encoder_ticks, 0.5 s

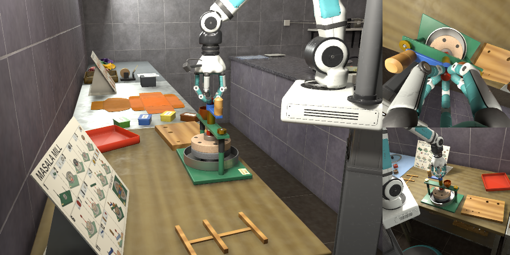R joints -21 3 130 0 48 106, 415 139 1097, -1 0 -100, 8 -100 0, 20, tips 0 -17 145, 16 -4 146, 11 14 147, -12 15 146, -18 -6 147. Torso joints 777. Base. Camera 12 1288 1375, 37 -88 -30, -93 -38 -1
1807,2082,3522,2048,2591,3258,20,0,-17,145,16,-4,146,11,14,147,-12,15,146,-18,-6,147,777,0,0,2048

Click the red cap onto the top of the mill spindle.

1807,2033,3501,2048,2661,3259,54,0,-36,147,34,-11,147,21,29,147,-22,30,147,-34,-11,147,777,0,0,2048
